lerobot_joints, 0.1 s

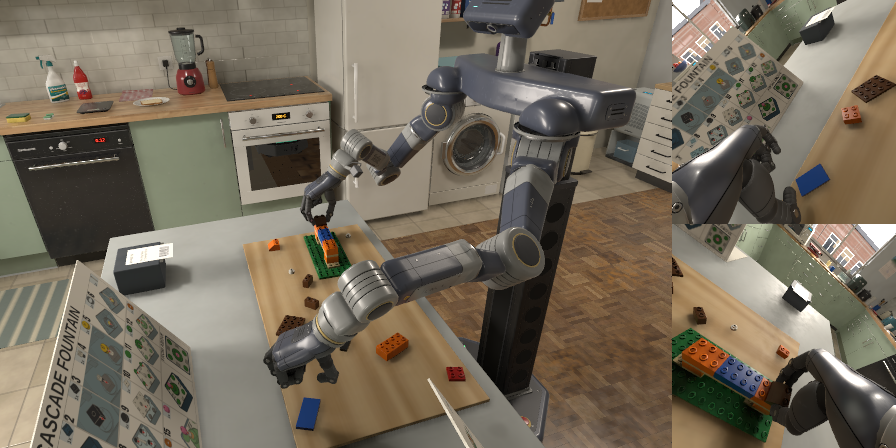R joints 50 42 -72 116 20 -93 42, 474 -173 80, 2 1 -100, 100 -8 2, 25, tips 15 26 124, 24 66 125, 7 66 125, -10 43 56, -22 42 51. L joints 41 75 -48 33 72 -71 -46, 669 414 98, -1 1 -100, -89 46 1, 32, tips 15 -14 108, 16 -79 109, 6 -44 74, -10 -40 66, -21 -39 59. Torso joints 566. Base. Camera 767 972 699, -25 -84 -47, -95 30 -3
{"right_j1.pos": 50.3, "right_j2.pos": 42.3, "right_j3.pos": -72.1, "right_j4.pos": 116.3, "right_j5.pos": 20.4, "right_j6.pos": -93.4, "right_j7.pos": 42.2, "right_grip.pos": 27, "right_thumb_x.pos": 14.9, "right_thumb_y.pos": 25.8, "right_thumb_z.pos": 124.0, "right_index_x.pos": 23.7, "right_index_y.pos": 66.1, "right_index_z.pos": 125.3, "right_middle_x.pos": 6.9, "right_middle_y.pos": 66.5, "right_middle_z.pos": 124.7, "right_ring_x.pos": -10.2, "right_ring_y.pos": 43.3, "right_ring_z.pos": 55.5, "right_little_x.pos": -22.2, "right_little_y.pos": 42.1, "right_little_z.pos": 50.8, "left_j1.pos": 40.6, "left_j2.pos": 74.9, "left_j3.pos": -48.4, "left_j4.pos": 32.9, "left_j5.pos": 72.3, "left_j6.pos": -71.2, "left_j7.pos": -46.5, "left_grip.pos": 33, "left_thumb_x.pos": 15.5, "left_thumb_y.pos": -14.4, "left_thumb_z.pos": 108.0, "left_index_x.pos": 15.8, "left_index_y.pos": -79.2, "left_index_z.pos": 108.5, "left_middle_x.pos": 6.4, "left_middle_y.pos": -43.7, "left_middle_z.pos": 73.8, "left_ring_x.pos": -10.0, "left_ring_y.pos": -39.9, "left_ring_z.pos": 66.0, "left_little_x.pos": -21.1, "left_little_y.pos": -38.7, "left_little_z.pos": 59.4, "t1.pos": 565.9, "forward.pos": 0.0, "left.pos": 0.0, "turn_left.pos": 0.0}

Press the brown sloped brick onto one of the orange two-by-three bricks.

{"right_j1.pos": 50.0, "right_j2.pos": 42.6, "right_j3.pos": -71.8, "right_j4.pos": 116.0, "right_j5.pos": 20.8, "right_j6.pos": -94.0, "right_j7.pos": 42.2, "right_grip.pos": 13, "right_thumb_x.pos": 14.9, "right_thumb_y.pos": 26.8, "right_thumb_z.pos": 124.0, "right_index_x.pos": 23.7, "right_index_y.pos": 66.1, "right_index_z.pos": 126.3, "right_middle_x.pos": 6.9, "right_middle_y.pos": 65.5, "right_middle_z.pos": 124.8, "right_ring_x.pos": -10.3, "right_ring_y.pos": 43.5, "right_ring_z.pos": 55.3, "right_little_x.pos": -21.8, "right_little_y.pos": 42.1, "right_little_z.pos": 51.0, "left_j1.pos": 40.1, "left_j2.pos": 73.8, "left_j3.pos": -48.2, "left_j4.pos": 31.9, "left_j5.pos": 72.1, "left_j6.pos": -70.0, "left_j7.pos": -47.6, "left_grip.pos": 32, "left_thumb_x.pos": 15.5, "left_thumb_y.pos": -15.1, "left_thumb_z.pos": 107.4, "left_index_x.pos": 15.8, "left_index_y.pos": -78.2, "left_index_z.pos": 107.5, "left_middle_x.pos": 6.4, "left_middle_y.pos": -43.7, "left_middle_z.pos": 73.9, "left_ring_x.pos": -10.1, "left_ring_y.pos": -40.0, "left_ring_z.pos": 66.2, "left_little_x.pos": -20.8, "left_little_y.pos": -38.8, "left_little_z.pos": 58.9, "t1.pos": 565.3, "forward.pos": 0.0, "left.pos": 0.1, "turn_left.pos": 0.0}
